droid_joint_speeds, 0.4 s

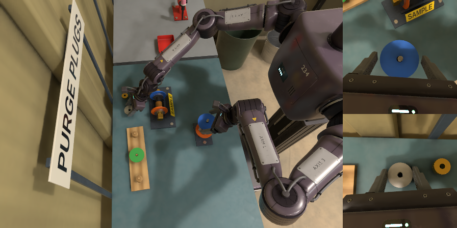R joints 75 22 -107 51 -34 -12 -65, 725 -181 816, 54 4 -84, 7 -100 0, 53. L joints 89 32 -106 132 -60 -40 -35, 380 7 948, 44 -31 -84, -57 -82 0, 95. Torso joints 767. Base. Camera 615 379 1819, -9 -44 -89, -99 16 1

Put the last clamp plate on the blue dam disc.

[0.23, 0.27, 0.02, 0.58, -0.18, -0.13, 0.08, 0.61, 0.16, 0.10, 0.11, 0.28, -0.37, 0.08, 0.53, 0.14, -0.002, 0.000, 0.000, 0.000]
